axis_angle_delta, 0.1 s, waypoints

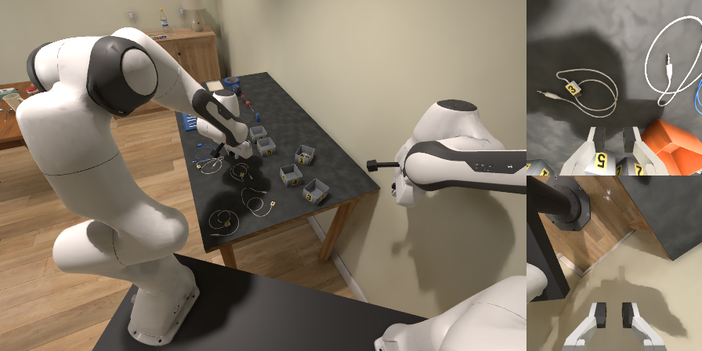R 425 -272 198, 1 1 -100, 99 -11 1, 17. L 582 319 78, 0 0 -100, 41 91 0, 20. Camera -87 19 714, 66 16 -73, 24 -97 0

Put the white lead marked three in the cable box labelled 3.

right position: -0.6 -0.7 0.2; rotation: -0.30 0.77 -0.57 1.0
left position: 0.0 0.0 -0.1
